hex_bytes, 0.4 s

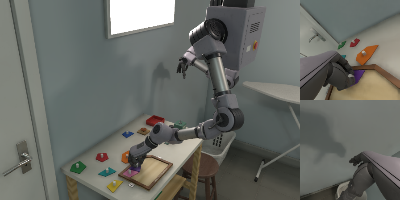R 247 592 1810, -5 100 3, -24 -4 97, 96, tips 15 -12 123, 26 105 124, 5 106 125, -16 106 122, -40 102 103. L -43 794 1017, -3 100 -1, 100 3 0, 5, tips 15 -37 124, 21 -57 125, 5 -56 125, -12 -42 56, -28 -39 51. Base. Camera 1671, 1 41 91, 100 -2 0

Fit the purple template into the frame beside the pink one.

8008008008008008000008008008008008008008008008008008008008008008007FE7E3808800800800FFF7F58708207FF7BB8118007BC8167FE7F07FA7FD800801800800800
